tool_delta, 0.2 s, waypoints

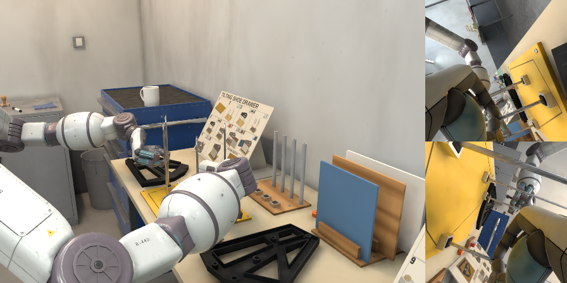R 32 433 1079, 39 26 88, -92 0 40, 0, tips 24 47 133, 28 66 136, 9 55 79. L -156 432 1179, 93 25 -25, 26 -1 96, 0, tips 24 -47 134, 28 -66 136, 9 -56 78. Base. Camera 547, 0 30 96, 100 1 0

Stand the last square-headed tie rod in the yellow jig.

R502500501500501500500t500502499i500498499m500500500 L503500500500501500500t500499499i500501499m500500500
